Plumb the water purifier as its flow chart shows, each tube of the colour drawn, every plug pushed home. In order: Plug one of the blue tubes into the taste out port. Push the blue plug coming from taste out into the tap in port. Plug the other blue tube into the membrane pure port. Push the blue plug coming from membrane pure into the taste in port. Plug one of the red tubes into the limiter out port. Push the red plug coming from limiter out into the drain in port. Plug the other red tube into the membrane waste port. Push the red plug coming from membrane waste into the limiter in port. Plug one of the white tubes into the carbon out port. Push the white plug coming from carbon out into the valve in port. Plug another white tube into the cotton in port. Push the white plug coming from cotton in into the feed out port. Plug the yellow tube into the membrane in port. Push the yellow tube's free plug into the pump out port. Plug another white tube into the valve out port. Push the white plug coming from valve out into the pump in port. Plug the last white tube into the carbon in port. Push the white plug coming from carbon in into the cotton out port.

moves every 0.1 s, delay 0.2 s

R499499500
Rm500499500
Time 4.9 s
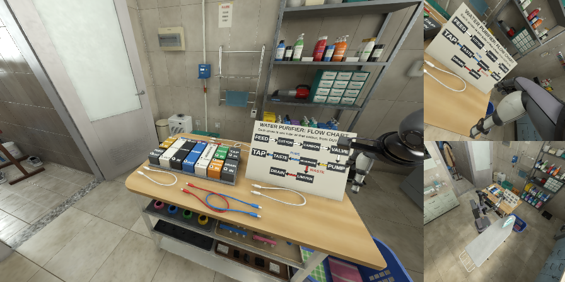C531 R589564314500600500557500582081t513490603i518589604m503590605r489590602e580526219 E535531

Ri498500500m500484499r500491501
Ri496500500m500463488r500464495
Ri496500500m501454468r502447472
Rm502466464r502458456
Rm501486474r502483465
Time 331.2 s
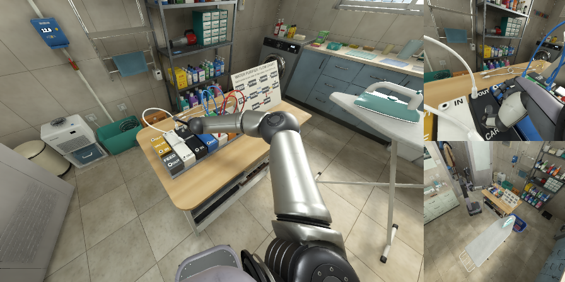C548 R464622384439578514525503597014t515521591i514558592m505536562r492534555e542559316 E482548

R501502485482495486500
R502507482483495487500
R502512481487496490500
R503513482491497493500
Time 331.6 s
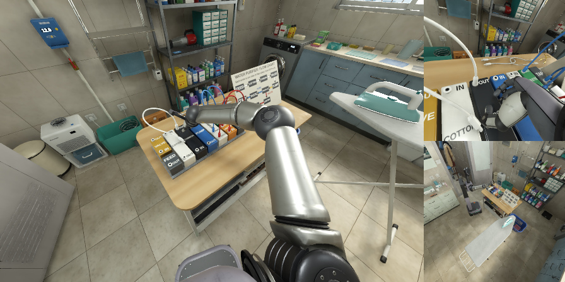C548 R465622380452587493522520596014t515521591i514558592m505536562r492534555e537555315 E482548

R502510487495499496500
hold
R500501497
hold
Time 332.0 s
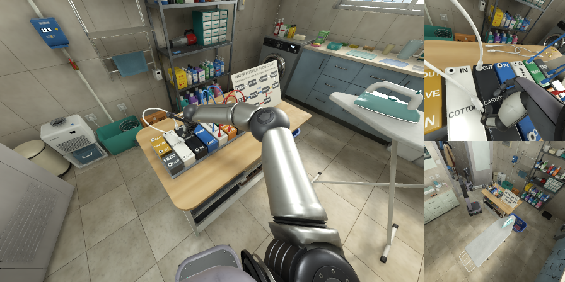C548 R467626374461590480521530593014t515521591i514558592m505536562r492534555e536557315 E482548

hold
hold
R493502499
R487506499
R482511499
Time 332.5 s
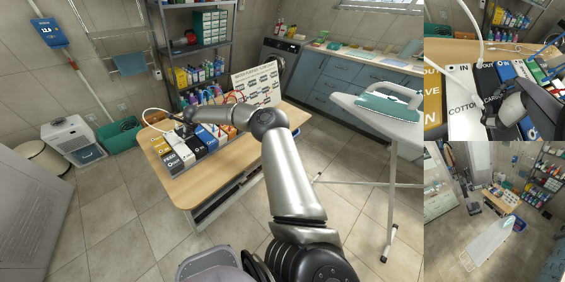C548 R467627373462590480521530593014t515521591i514558592m505536562r492534555e536557315 E482548

R481513499
R485511498
R489508498
hold
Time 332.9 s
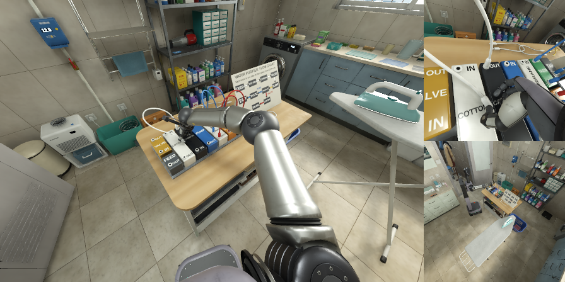C548 R461631373462590479521530593014t515521591i514558592m505536562r492534555e531559316 E482548

hold
hold
Rt500504500i500496500
Rt500505500i500495500
Ri501495500
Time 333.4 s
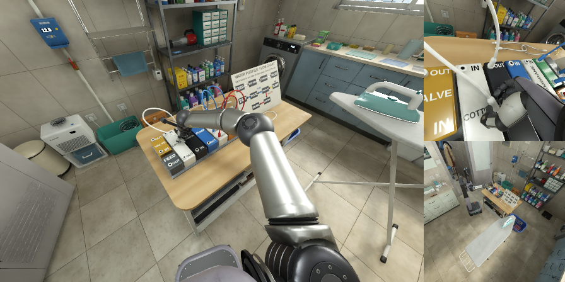C548 R459632373462590479521530593014t515521591i514558592m505536562r492534555e528561316 E482548

Ri501495500
Ri501495500
Rt500501500i500495500
Rt500498500i500499500
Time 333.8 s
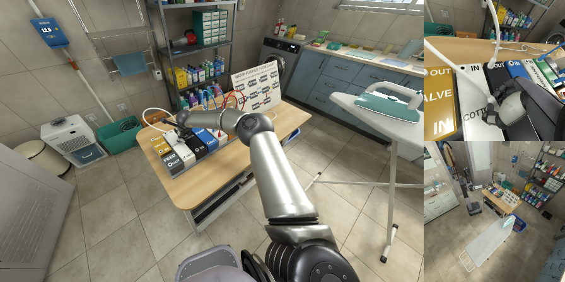C548 R459632373462590480521530593006t515526591i515552592m505536562r492534555e528561316 E482548

Rt500501499i500498499
Rt501504497i501496497m500500498r500500498
Rt501506497i501495497m500500497
Rr500500497
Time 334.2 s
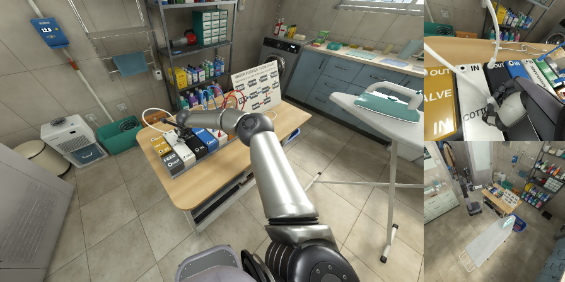C548 R459632373462590480521530593006t514525591i515550592m505536562r492534555e528561316 E482548

Rt500506498i501494498m500500497
Rr500500498
Rm500500497r500500498
Rt501506498i501494497r500500498
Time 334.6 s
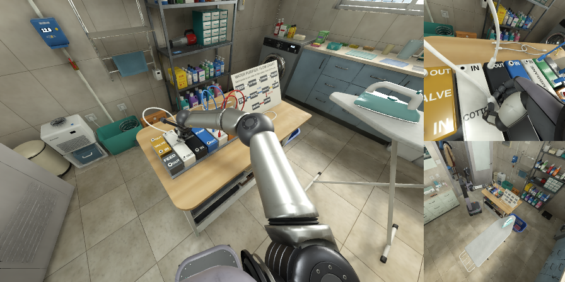C548 R459632373462590480521530593003t515527590i515549591m506536559r492534552e528561316 E482548

hold
Rt501508497i501492496m500500498r500501498
R500495499t502514494i503487492m500501498
R499490499t502517491i504484489
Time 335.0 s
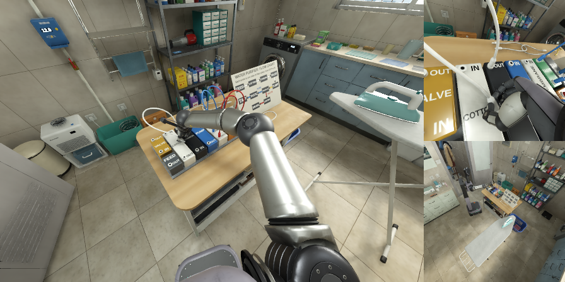C548 R459632373462590480521530593003t515527590i515548592m506536556r492534550e528561316 E482548

R498483499501501502500m500501499r500501499
R496479498503503505500t502518491i504483489m500501499
R494477497505505509500r500501499
R491479497508507513500m500500499
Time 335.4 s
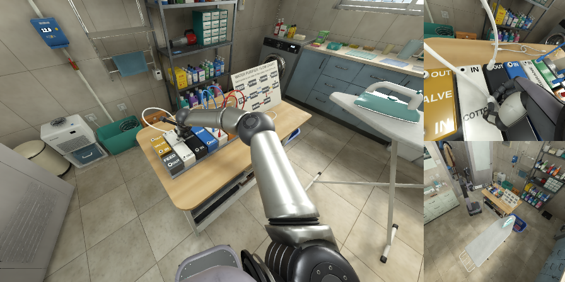C548 R459630373461590480521530593003t515527590i515548592m506537554r492535548e529560315 E482548

R490481497509508516500
R488483496511509518500
R487484495511509518500
R486485495512509518500
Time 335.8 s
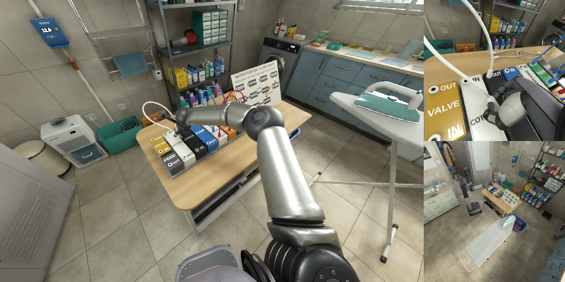C548 R456623373448585490524526594003t515528591i515548592m506538553r492536547e532555315 E482548

R486487494512510518500e506499500
R487490492512511517500e507509503
R487495489512512517500
R488499486513513516500
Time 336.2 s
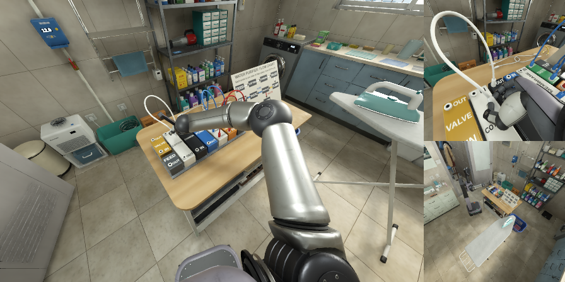C548 R452617373432573508530518594002t515528591i515548592m506538553r492536547e534551314 E482548

R488502484513514515500
R487504482514515515500
R487505481514515514500
R487506481514515513500
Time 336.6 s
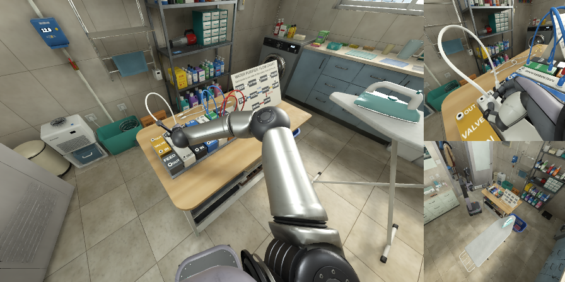C548 R447616369423557528541512590002t515528591i515548592m506538553r492536547e535557315 E482548

R488507481514515513500
R487507481514514512500
R487508481513513510500
R486508481511511508500
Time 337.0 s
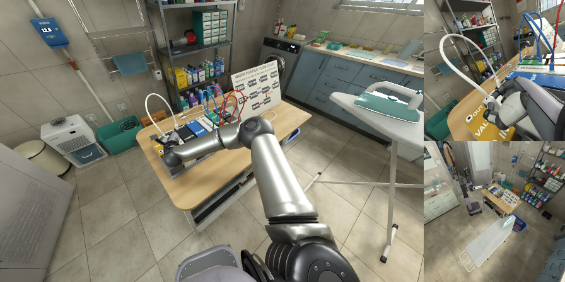C548 R443618364422538549555505583002t515528590i515548592m506538553r492536547e528566316 E482548

R488508482508507505500
R490506486505504503500i504483487
R495504491
hold
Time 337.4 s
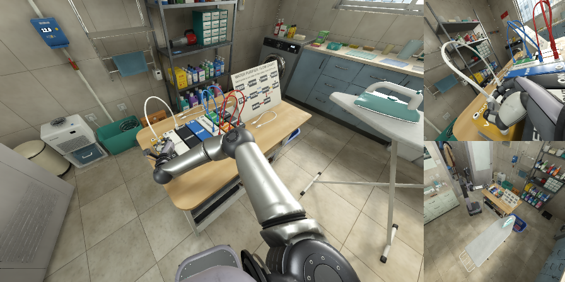C548 R439620358426523563565501576002t515528590i515548592m506538553r492536547e518574315 E482548

hold
hold
R499504500501500501500
R498509500503500502500
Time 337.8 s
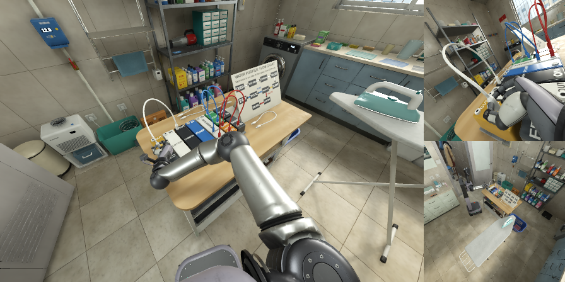C548 R438621356427521565567500575002t515528590i515548592m506538553r492536547e516576314 E482548

R498513499503500503500
R499512499503500502500
R500509499
R500506499
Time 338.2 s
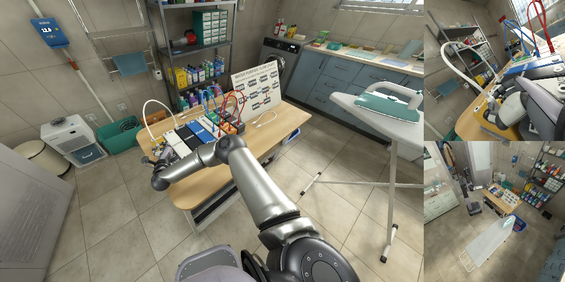C548 R437624356426517566567500575002t515528590i515548592m506538553r492536547e514578313 E482548

R500503499
hold
hold
hold
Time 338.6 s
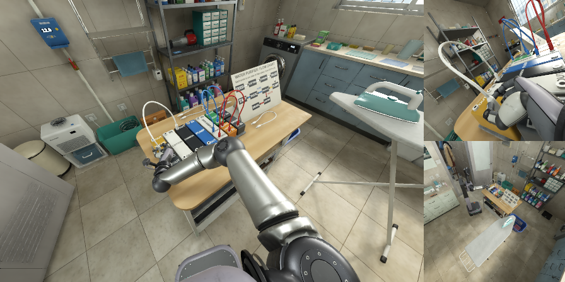C548 R437626356426516566567499575002t515528590i515548592m506538553r492536547e513580313 E482548

hold
R500500498496500496500t501514493i503484489
R501500498492500492500t501512494i503486490
R501500498489500488500t500511495i502487491
R502500498487500485500t500510495i502488492
R502499497487500485500t500509496
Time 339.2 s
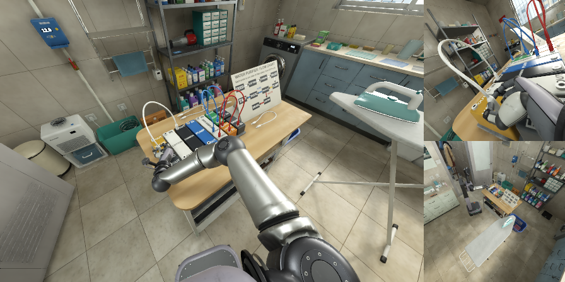C548 R437627356427521565567499575003t515528591i516548592m506538553r492536547e514579313 E482548

R502499497488500487500t500509496i501489493
R501500497492500491500t500509496
Rt500509496i501490493
Rt500509496
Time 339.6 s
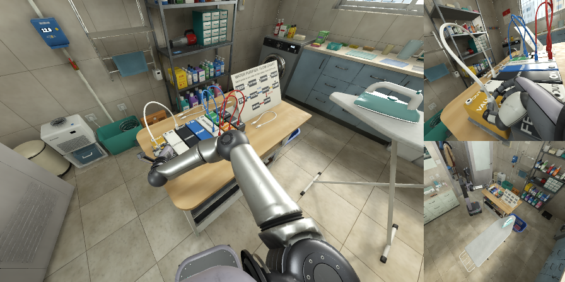C548 R438627356433542561567499575003t515527591i516548592m506538553r492536547e515574314 E482548

hold
hold
R499502499501500499500t501515492i504484489m500500501
R498503499503500498500t503523485i506478482r500500501
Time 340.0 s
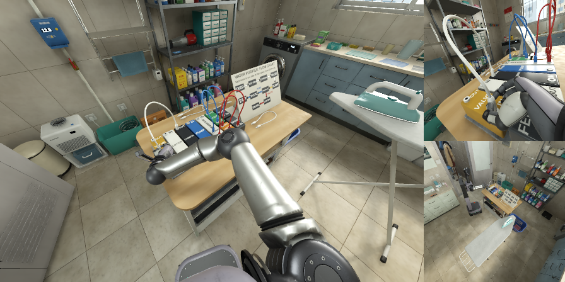C548 R438627355434547559567499575004t515527591i515549592m506538553r492536547e515572314 E482548

R498505499504500496500t503526482i506476478
R499506498505500496500r499500500
R500507498505500496500m500500499
R501506498504500496500r500500499
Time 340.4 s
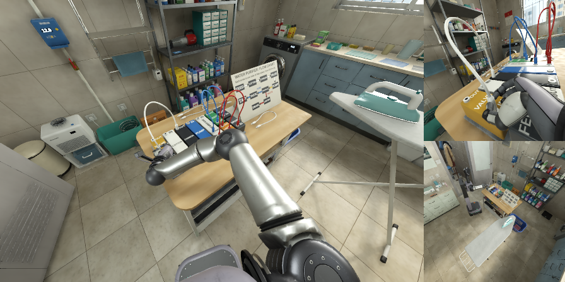C548 R438628356436547561567495574004t516527591i515548592m506538553r492536548e514573314 E482548

R501507498504500496500
R500507498503500497500
R498508499503500497500
R497509499503500497500
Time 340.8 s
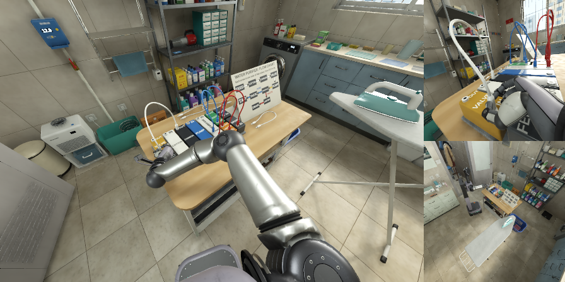C548 R439629356438546563566488574003t518528591i516548592m506538553r491536547e512574313 E482548

R497509500503500496500
R497510499503500497500
R498510499502500497500
R498510498502499497500
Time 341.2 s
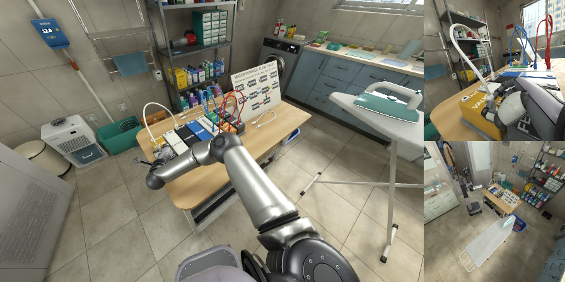C548 R438629356440546565566483573003t519528591i516548591m506538553r492536547e510575313 E482548

R499511498t500526481i506476481
R499510498501499498500
R499510499
R498506499501500499500
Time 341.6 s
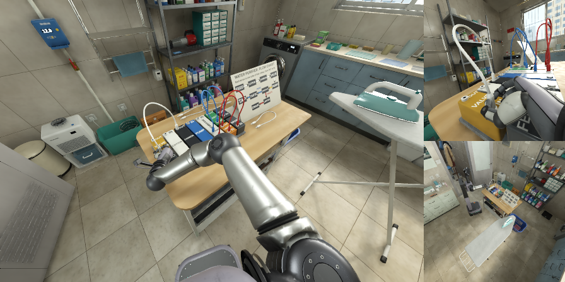C548 R438631356441546566565479573002t521529591i515549592m506538553r492536547e509575312 E482548

R498506499501500498500
R497506498502500497500i506475479
R497506497502500497500
R497506497502500497500
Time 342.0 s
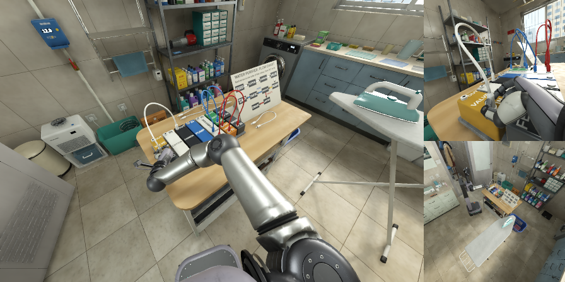C548 R438631356441545567565477572001t522530591i515549592m506538553r492536547e509576312 E482548

R498506497
hold
hold
R499502498500500500500
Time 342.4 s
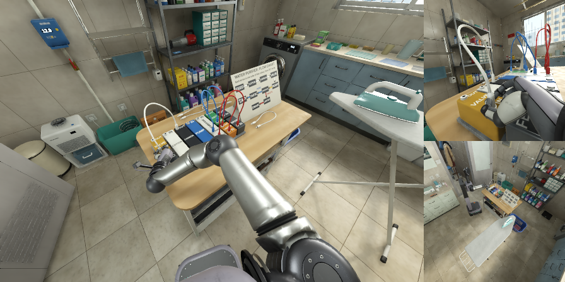C548 R438631356443545569565473571001t522530591i515549592m506538553r492536547e507576311 E482548

R499498499t497518487i504479485
Rt498507496i501492496
R499497499t500499500i500501500
R499498499t500498500i500502500
Rt500497500i500503500
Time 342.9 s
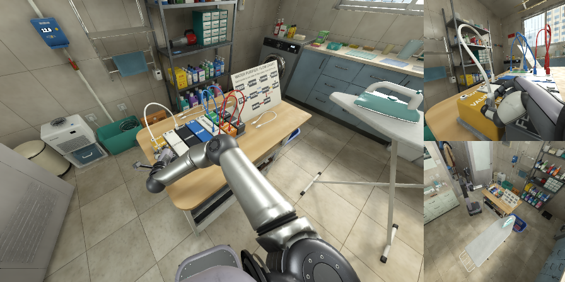C548 R439631355443546568564473571001t522530591i515549592m506538553r492536547e508575311 E482548

Rt501496500i500503500
Rt497494500i500506499m500499504r500499504
Rt494495500i499505499m500500505r500498505
Rt494497500i500502499m500500505r500498506
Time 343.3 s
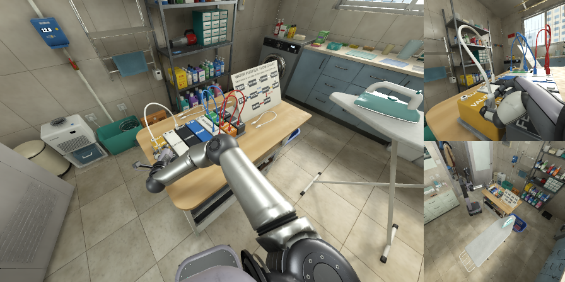C548 R439630355443545569564473571006t522527591i515553593m506538553r492536547e508575311 E482548

Rt496499500m500500505r500499504
R501499499t497498500i499501500m500500504r500500503
R504497496i499501500m500500503
R508493492m500500502r500500501e509498504
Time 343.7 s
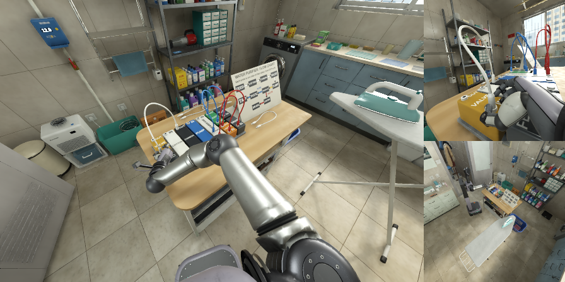C548 R439630355443545569565473571012t516522591i515557592m506537559r492534553e508575311 E482548

R515489486e513492506
R520486482
R519486482
R515488485
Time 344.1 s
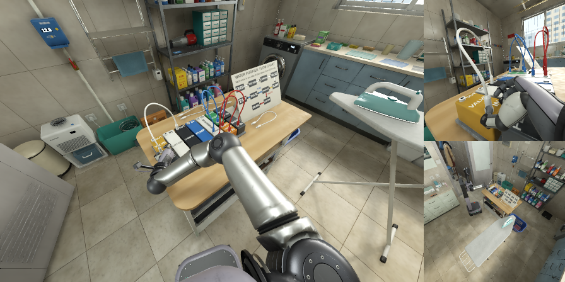C548 R441629353443545569565473571014t514521591i514558592m506537562r492534555e511575312 E482548

R509493491
hold
hold
hold
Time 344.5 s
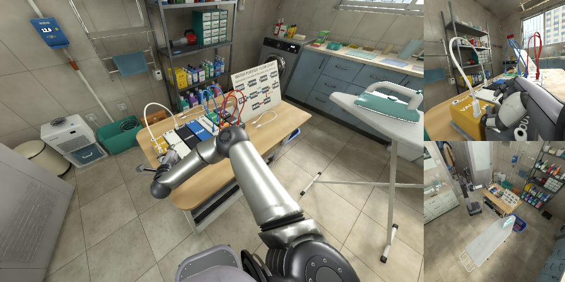C548 R447625348443545569564473572014t514520591i514558592m506537562r492534555e515570314 E482548

R499491499
R499480499
R499462499
R500449499
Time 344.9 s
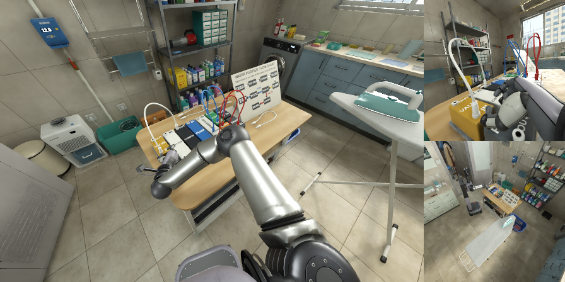C548 R447623348443545569564473571014t514520591i514558592m506537562r492534555e515570314 E482548

R500437499
R500433499
R500432499e517465495
R499436499
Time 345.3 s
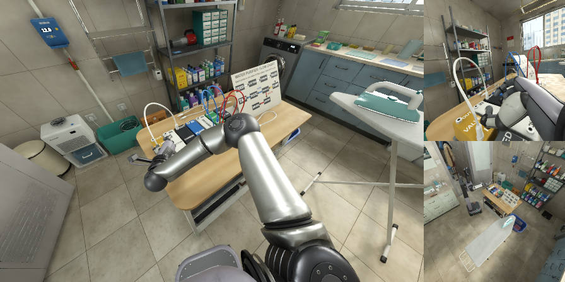C548 R447606348443545569564473572014t514520591i514558592m506537562r492534555e519560314 E482548

R500448500
R499462499
R499479499
hold
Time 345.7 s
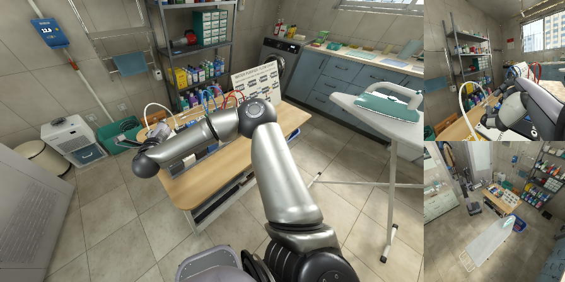C548 R447586348443545569565473571014t514520591i514558592m506537562r492534555e524549312 E482548

R500497500
hold
hold
hold
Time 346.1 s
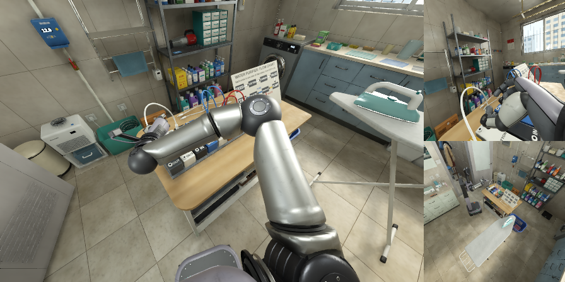C548 R447582348443545569564473571014t514520591i514558592m506537562r492534555e526546311 E482548

B500503496
B500508488
B500514479
B500519470
B501525462
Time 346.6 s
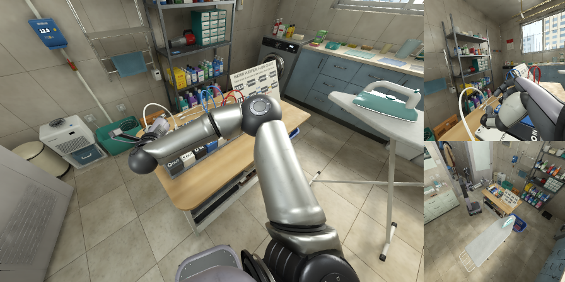C548 R447582348443545569565473571014t514520591i514558592m506537562r492534555e525546311 E482548

B501531454
B502536446
B502540439
B503544433
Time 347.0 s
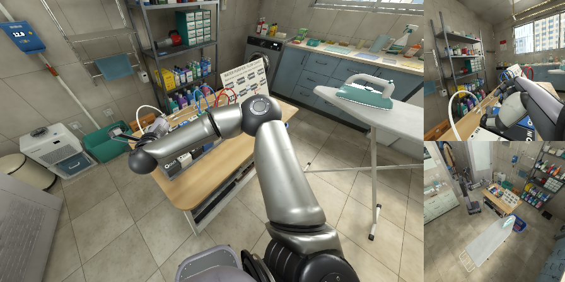C548 R447582348443545569565473571014t514520591i514558592m506537562r492534555e525546311 E482548

B503547428
B503550423
B503553419
B504555415
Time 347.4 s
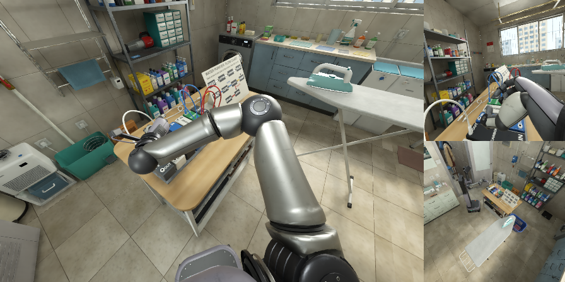C548 R447582348443545569564473571014t514520591i514558592m506537562r492534555e525546311 E482548

B504557413
B504557412
B504557412
B505557413
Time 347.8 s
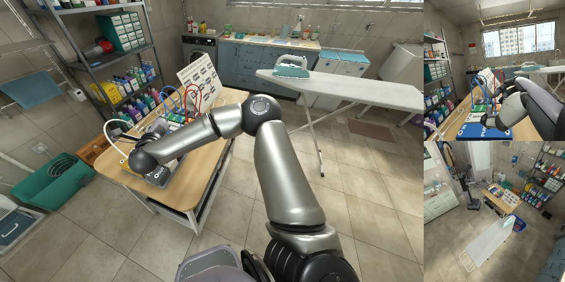C548 R447582348443545569564473571014t514520591i514558592m506537562r492534555e526546311 E482548

B505556415
B504554417
B503552421
B503549425
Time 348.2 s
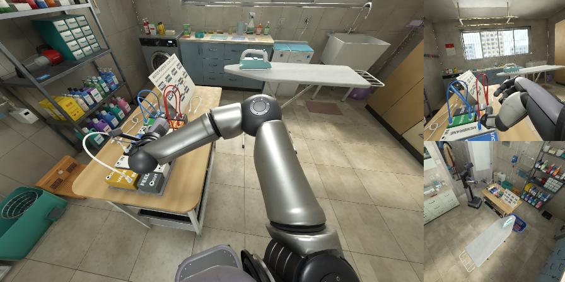C548 R447582348443545569564473571014t514520591i514558592m506537562r492534555e526546311 E482548

B503546430
B502541436
B502537443
B501532451
